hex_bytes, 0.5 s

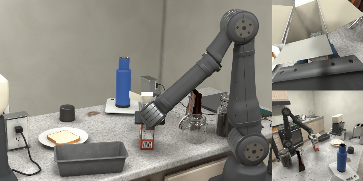R 67 540 1381, -3 46 89, 100 0 4, 51. Camera 1566, 1 29 96, 100 -4 0

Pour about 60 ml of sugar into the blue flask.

8248017F08008008009A8
